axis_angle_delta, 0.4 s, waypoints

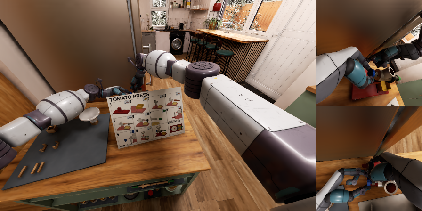R 920 75 139, -49 60 -64, 60 -30 -74, 0, tips 44 96 117, 40 136 150, 8 50 80. L 907 92 124, -20 -91 -37, -96 11 25, 10, tips 21 -37 152, 24 -79 155, 9 -56 78. Base. Head -10 41. Camera 215 -14 593, 75 -13 -66, -17 -99 0

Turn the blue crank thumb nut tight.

right position: 0.0 0.0 0.0; rotation: 0.38 0.93 0.05 0.1; thumb: 0.0 0.0 0.0; index: 0.0 0.0 0.0; middle: 0.0 0.0 0.0
left position: 0.0 0.1 0.3; rotation: -0.19 0.96 0.18 14.7; gripper: 1.3; thumb: -0.1 0.2 -0.1; index: -0.1 -0.1 0.0; middle: 0.0 0.0 0.0
base: 0.0 0.0 0.0
